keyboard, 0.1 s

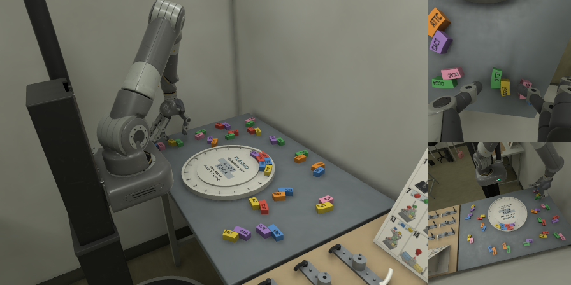R -242 658 1370, -2 100 -2, -83 -3 -55, 72, tips 0 -49 176, 30 122 159, 0 46 178, -30 125 157. Base. Camera 720, -4 47 88, 100 9 0

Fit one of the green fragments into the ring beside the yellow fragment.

> a2 f2 w2
